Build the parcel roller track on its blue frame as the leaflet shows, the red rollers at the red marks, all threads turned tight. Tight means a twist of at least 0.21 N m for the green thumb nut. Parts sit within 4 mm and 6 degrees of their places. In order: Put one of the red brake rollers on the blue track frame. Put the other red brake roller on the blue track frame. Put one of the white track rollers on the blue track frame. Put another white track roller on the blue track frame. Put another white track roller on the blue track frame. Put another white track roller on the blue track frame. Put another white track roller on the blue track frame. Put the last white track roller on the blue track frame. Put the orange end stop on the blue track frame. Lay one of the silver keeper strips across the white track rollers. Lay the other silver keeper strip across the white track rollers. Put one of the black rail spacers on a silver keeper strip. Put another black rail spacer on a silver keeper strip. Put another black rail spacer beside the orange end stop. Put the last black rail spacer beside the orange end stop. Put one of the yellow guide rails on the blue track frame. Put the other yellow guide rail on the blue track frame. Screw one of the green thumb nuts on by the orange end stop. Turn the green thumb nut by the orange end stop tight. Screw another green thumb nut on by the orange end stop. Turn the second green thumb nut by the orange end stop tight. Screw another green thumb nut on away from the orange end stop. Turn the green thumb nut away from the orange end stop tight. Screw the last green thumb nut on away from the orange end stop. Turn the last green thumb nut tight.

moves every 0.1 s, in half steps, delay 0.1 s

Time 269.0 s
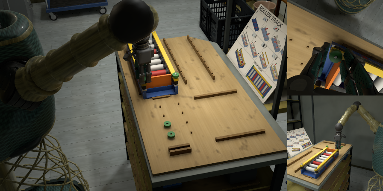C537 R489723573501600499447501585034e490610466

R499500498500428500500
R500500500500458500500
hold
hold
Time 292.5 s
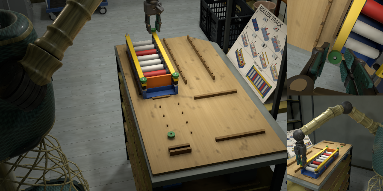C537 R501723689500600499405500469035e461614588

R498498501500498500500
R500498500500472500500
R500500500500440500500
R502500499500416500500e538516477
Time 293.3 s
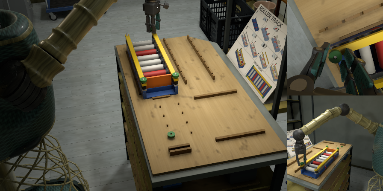C537 R501723689500600499473499404035e472620582

R501500497500394500500
R500500500498394501500
R500500500498396501500e533530485
R498502501500394500500
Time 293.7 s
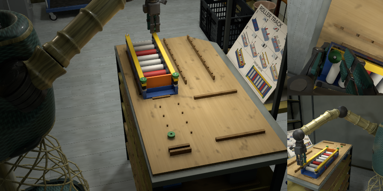C537 R501723689500600498550498413035e479626578

R502500499500394500500e530530484
R500498500500394500500
R500500500500394500500e525530488
R500500500500394500500
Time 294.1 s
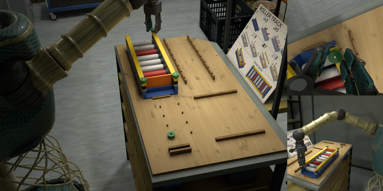C537 R501723689501600499594499465035e484631576

R500502500500394500500e522528489
R500500500500394500500e522530489
R499500498500394500500
R500500500499394498500e518528491
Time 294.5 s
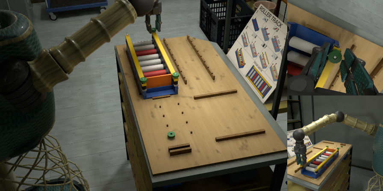C537 R501723689501600499591500542035e489637573

R500498500499394498500
R500500500498394501500e515528494
R500500500498394501500
R498502501500394500500e515526494
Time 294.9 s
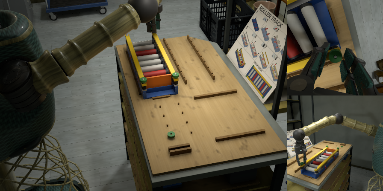C537 R501723689501600499523501597035e493644571

R498500501500394500500
R500500500500394500500e512524493
R500500500500394500500
R500500500500406500500e509522496
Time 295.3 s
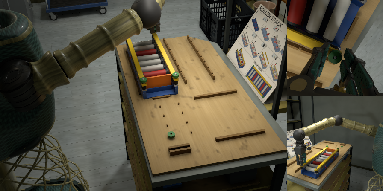C537 R501723689501600500447501585035e495649570

R497498499500424500500
R500500500500452500500
R500498500
hold
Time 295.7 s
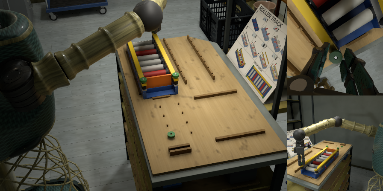C537 R501723689501600500419501559035e496651570

R498500501500500500464
hold
hold
hold
